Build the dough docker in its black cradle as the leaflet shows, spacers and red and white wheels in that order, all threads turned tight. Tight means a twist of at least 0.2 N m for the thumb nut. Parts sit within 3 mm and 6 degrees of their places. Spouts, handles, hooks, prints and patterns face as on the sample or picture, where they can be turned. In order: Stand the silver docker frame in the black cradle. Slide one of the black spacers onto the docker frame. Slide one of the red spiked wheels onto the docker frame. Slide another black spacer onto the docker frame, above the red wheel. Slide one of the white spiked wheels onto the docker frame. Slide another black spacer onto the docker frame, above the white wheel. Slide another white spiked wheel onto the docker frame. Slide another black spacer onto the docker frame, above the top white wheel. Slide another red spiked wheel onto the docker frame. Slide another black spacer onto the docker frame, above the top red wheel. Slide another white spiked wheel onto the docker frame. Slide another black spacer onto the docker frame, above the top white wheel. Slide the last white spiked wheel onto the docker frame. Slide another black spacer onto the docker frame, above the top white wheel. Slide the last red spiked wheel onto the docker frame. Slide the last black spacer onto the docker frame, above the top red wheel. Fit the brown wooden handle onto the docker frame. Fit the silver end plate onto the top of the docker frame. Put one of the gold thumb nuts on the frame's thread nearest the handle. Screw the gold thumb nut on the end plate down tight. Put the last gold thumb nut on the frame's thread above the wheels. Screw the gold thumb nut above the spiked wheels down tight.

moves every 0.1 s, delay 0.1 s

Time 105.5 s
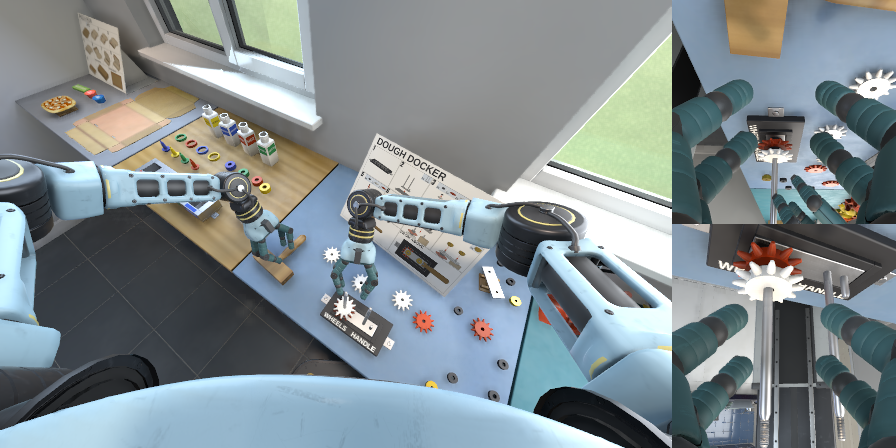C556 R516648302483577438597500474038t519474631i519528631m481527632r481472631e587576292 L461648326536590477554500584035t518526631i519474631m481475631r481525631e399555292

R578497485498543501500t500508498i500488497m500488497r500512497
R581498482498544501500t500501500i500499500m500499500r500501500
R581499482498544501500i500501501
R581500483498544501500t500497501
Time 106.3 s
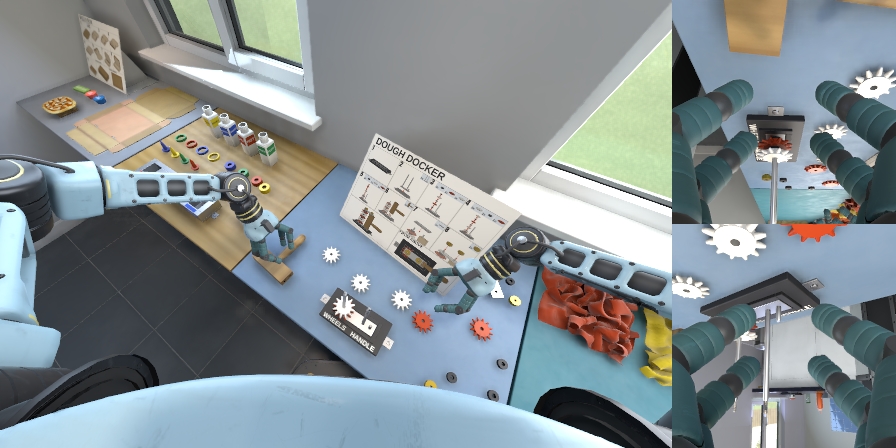C556 R569647295434574484524501403032t519476631i519524631m481524631r481476631e628561243 L461648327535591477554500584035t518526631i519474631m481475631r481525631e398555292

R581510511500545501500
R578514521500544500500
R575517530500544499500
R570521539500543499500
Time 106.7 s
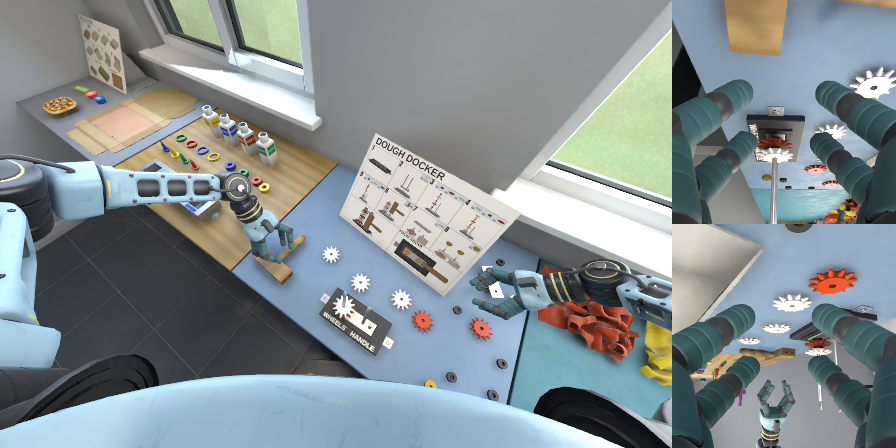C556 R598651301434573521470500405032t519476631i519524631m481524631r481476631e629557236 L461648327535591477554500584035t518526631i519474631m481475631r481525631e398555293

R566523545500542499500
R563524550499541498500
R558523551499539498500e493523531
R548520545500534498500
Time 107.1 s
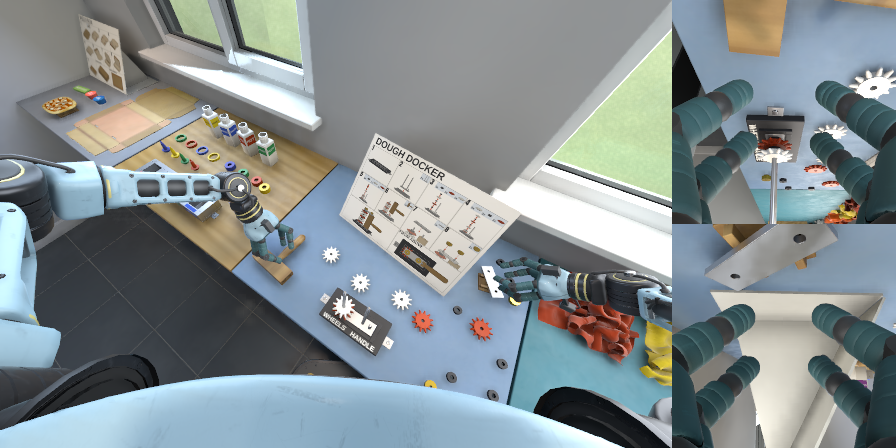C556 R622659318453574549428499431032t519476631i519524631m481524631r481476631e627564243 L461648327535591477554500584035t518526631i519474631m481475631r481525631e398555293

R536515536500526499500
R519509521500516499500
R507504510
hold
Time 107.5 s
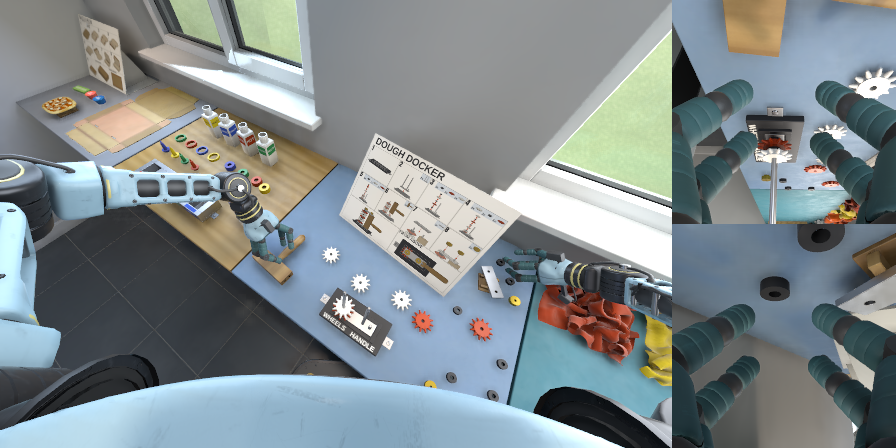C556 R634664329469574560411499455032t519476631i519524631m481524631r481476631e625569249 L461648327535591477554500584035t518526631i519474631m481475631r481525631e398555292

hold
R497499500
R497499501
R496502503503500502500
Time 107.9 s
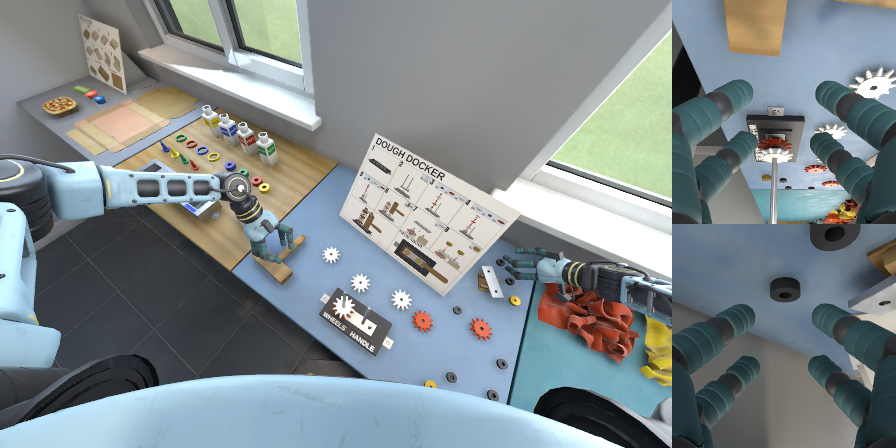C556 R634664330470574560410500456032t519476631i519524631m481524631r481476631e625569249 L461648327535591477554500584035t518526631i519474631m481475631r481525631e398555292

R495505505507500503500
R493509508511500505500
R494512510513500506500
R494513510512500505500
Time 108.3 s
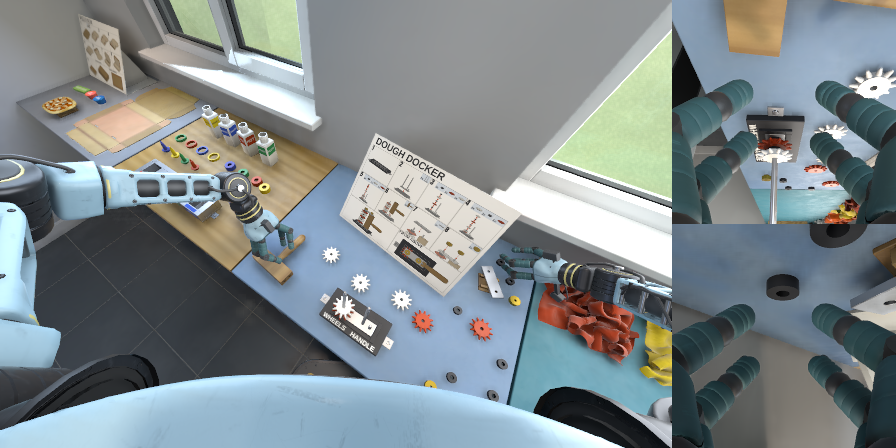C556 R633667333467567566411500455032t519476631i519524631m481524631r481476631e622576251 L461648327535591477554500584035t518526631i519474631m481475631r481525631e398555292

R495512507509501504500
R496510504
R497507501t500505500i500495500m500494500r500505500
R498503500501500500500
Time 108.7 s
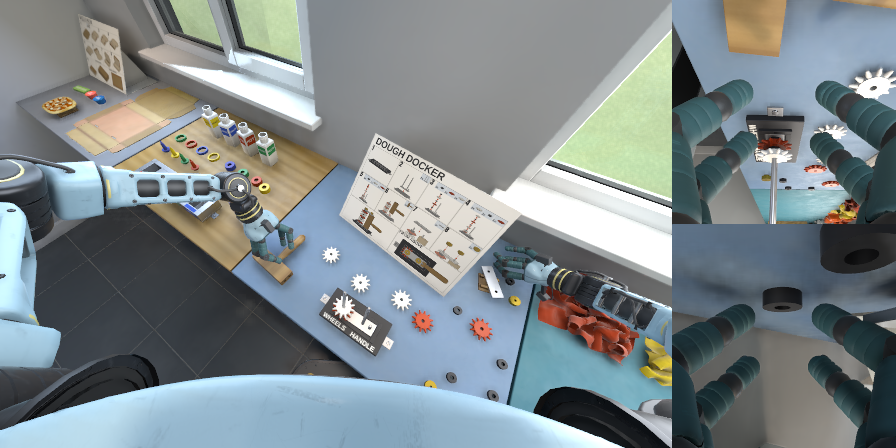C556 R631671335464559572410499456032t519476631i519524631m481524631r481476631e618583254 L461648327535591477554500584035t518526631i519474631m481475631r481525631e398555292

Rt500505500i500495500m500494500r500505500
Rt500505500i500495500m500496500r500505500
Rt500502499i500496499m500496499r500504499
Rt500502499i500495499m500496499r500504499
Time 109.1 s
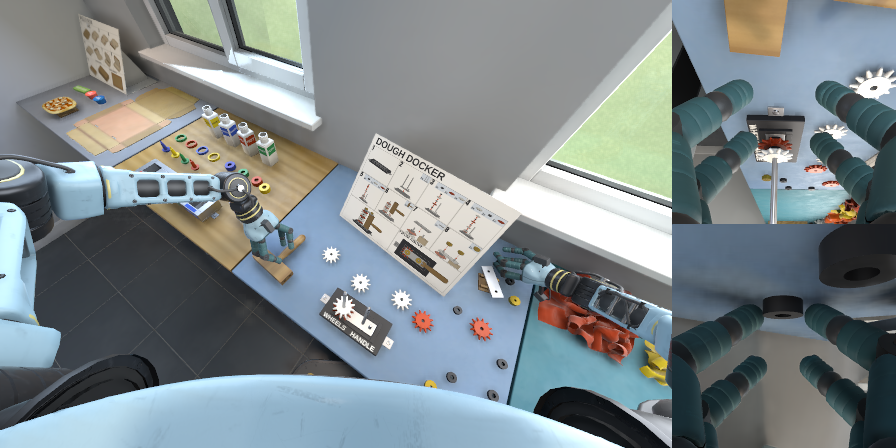C556 R631671335464559573410500456021t519482631i519519631m481517631r481482631e618584254 L461648327535591477554500584035t518526631i519474631m481475631r481525631e398555293

R500500499t500502499m500496499r500503499
hold
hold
hold
R499497499
